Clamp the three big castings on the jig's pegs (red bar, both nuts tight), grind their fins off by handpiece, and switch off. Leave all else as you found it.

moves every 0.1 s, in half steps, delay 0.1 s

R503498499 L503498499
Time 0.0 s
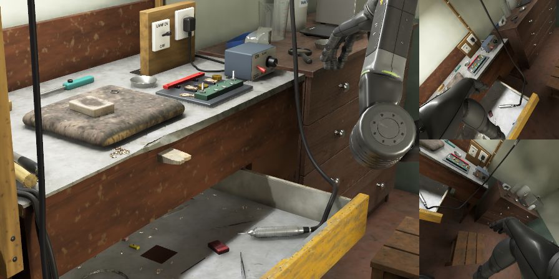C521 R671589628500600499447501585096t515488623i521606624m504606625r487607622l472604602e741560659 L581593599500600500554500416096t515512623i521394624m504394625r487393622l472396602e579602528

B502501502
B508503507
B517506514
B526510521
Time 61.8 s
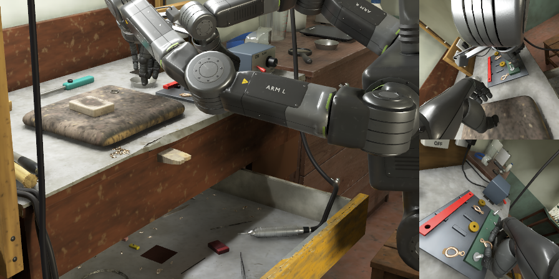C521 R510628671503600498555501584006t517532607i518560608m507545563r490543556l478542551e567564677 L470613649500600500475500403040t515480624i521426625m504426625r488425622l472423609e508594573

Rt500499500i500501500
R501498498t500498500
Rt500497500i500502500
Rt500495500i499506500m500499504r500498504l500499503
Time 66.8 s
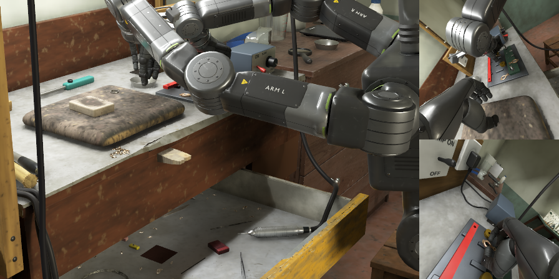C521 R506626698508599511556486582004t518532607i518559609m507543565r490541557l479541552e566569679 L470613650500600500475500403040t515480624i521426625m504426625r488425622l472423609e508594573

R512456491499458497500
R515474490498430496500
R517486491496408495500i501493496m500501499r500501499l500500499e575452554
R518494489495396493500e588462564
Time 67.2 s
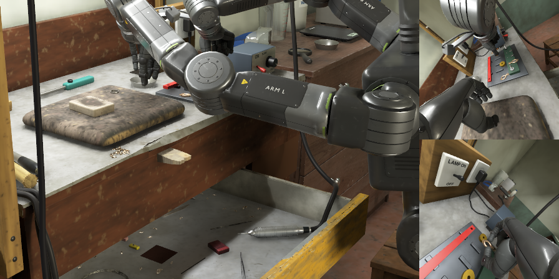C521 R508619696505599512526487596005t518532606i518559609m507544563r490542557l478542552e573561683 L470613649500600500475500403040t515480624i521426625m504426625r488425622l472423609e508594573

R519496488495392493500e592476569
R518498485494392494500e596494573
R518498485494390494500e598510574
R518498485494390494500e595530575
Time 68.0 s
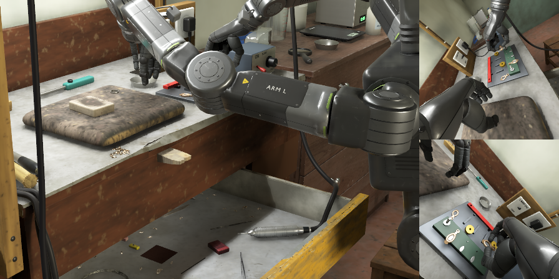C521 R514618691498600508406495534005t518532606i518559609m507545562r490543556l478542551e609561710 L470613650500600500475500403040t515480624i521426625m504426625r488425622l472423609e508594573

R511498488494408494500e524564534
R511498488494410494500t499503498i502493495e500582532
R510500490494404494500e477596528
R511502493494400494500
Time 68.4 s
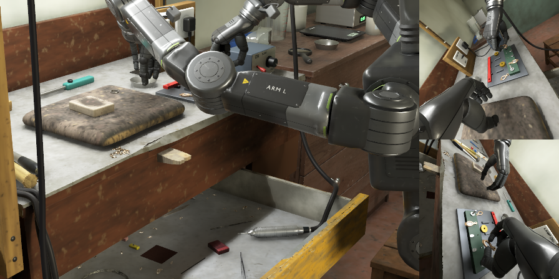C521 R516618688497600504404499471005t518532606i518559609m507545562r490543556l478542551e615574717 L470613650500600500475500403040t515480624i521426625m504426625r488425622l472423609e508594573

R509504492494404494500
R510506487494416494500
R510520487496444495500
R508538491499474497500
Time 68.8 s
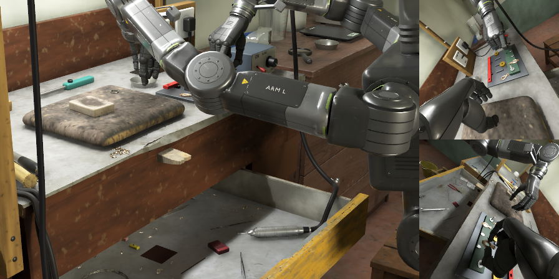C521 R518619687500600500438499421005t517532606i519559609m507545562r490543556l478542551e607585718 L470613650500600500475500403040t515480624i521426625m504426625r488425622l472423609e508594573

R506536494
hold
hold
hold
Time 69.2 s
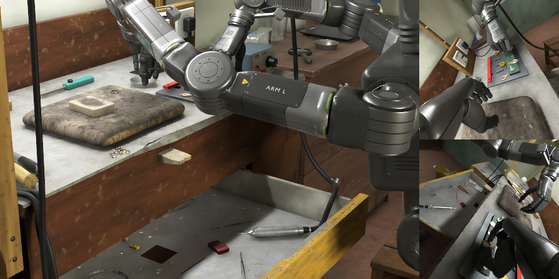C521 R519625686500600499443500418005t517532606i519559609m507545562r490543556l478542551e605589718 L470613650500600500475500403040t515480624i521426625m504426625r488425622l472423609e508594573

hold
R501498498
hold
R500498496
R500498496
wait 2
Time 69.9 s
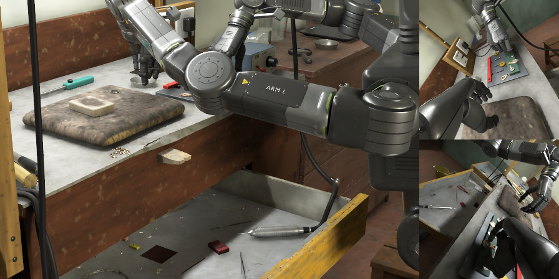C521 R519625686500600500443500418005t517532606i519559609m507545562r490543556l478542551e605589718 L470613650500600500475500403040t515480624i521426625m504426625r488425622l472423609e508594573

R500500500496512502500e508496502
R499502502492524502500
R501502503492528502500
R501506503494522503500
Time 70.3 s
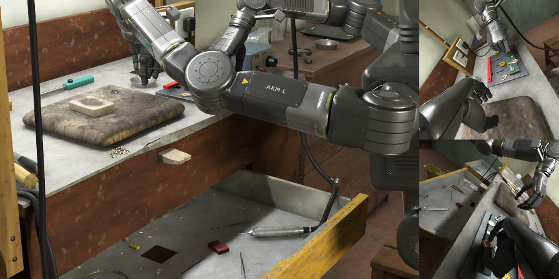C521 R519626687499600496435497424005t517532606i519559609m507545562r490543556l478542551e607588719 L470613650500600500475500403040t515480624i521426625m504426625r488425622l472423609e508594573

R500508500t501502499
R501508498
R500504496
hold
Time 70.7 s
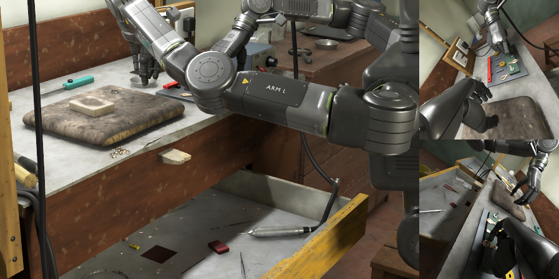C521 R519627687498600494430494429005t517532607i519559608m507545562r490543556l478542551e610590720 L470613650500600500475500403040t515480624i521426625m504426625r488425622l472423609e508594573

hold
hold
Rt500501499i500496498
Rt501500500i500499500
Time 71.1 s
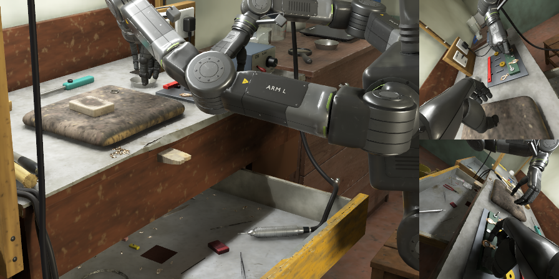C521 R519628687498600494430494429005t518532607i519559608m507545562r490543556l478542551e610590720 L470613650500600500475500403040t515480624i521426625m504426625r488425622l472423609e508594573

Rt500499500i500501500
Rt500498500i500502500
Rt500497500i500504500m500500501
Rt499495500i499507500m500499505r500498503l500499501
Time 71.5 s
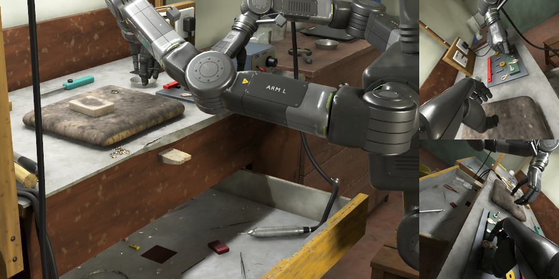C521 R518628687498600494430494429007t518530607i519560608m507545562r490543556l478542551e610590720 L470613650500600500475500403040t515480624i521426625m504426625r488425622l472423609e508594573

Rt499497500m500499506r500498506l501498505
Rm500500506r500499504l501499504
Rm500500506r500500502
Rt500500499m500499505r500500502l501498503
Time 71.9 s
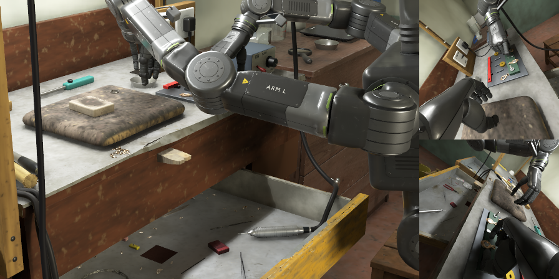C521 R518628687498600494430494429014t517527607i518567608m507544569r490541561l478540555e610590720 L470613650500600500475500403040t515480624i521426625m504426625r488425622l472423609e508594573

Rm499499504l501498503
Rr500500502
R501482498m500500501r500500502
R501452498r500500502l500501501
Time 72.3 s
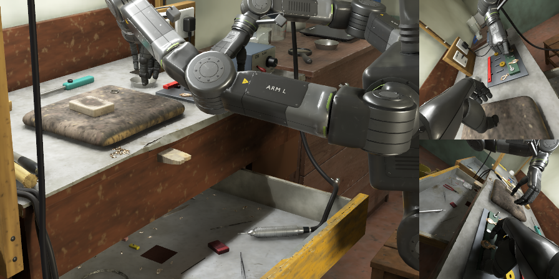C521 R519628687498600494430494429013t517527606i518567608m506543574r490541563l479538558e610590720 L470613650500600500475500403040t515480624i521426625m504426625r488425622l472423609e508594573

R490432490503494499500r500500502
R468436475505484499500l500501501
R439456461509468496500l500500501e399468456
R412480448512454495500l500500501e364476432
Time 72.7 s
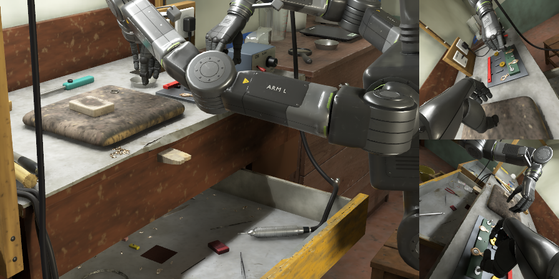C521 R515616685499600496435496424013t517527606i518567608m506543574r490541565l479539559e605586717 L470613650500600500475500403040t515480624i521426625m504426625r488425622l472423609e508594573

R403494440515448495500e354480410
R409502441514448496500
R424506447512454495500
R448524461508468498500
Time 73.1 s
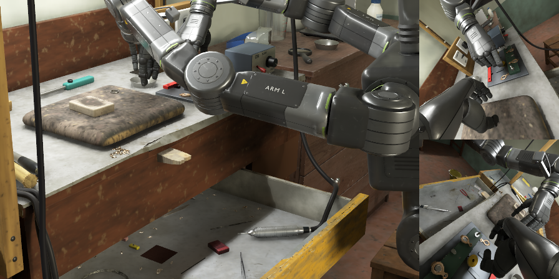C521 R494616673502600506469506405013t517527606i518567608m506543574r490541566l479539560e573582696 L470613649500600500475500403040t515480624i521426625m504426625r488425622l472423609e508594573

R468542475504484500500
R488552493502494501500
R497550498
R502530501
